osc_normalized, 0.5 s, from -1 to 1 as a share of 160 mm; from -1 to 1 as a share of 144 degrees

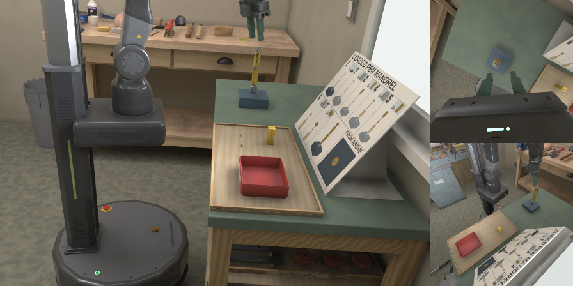R 489 0 1099, 21 8 -97, 37 -93 0, 39. Camera 109 -1314 1346, 17 88 -44, 98 -16 6

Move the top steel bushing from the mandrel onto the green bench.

[0.003, 0.144, -0.003, 0.007, -0.063, -0.184, 0.35]
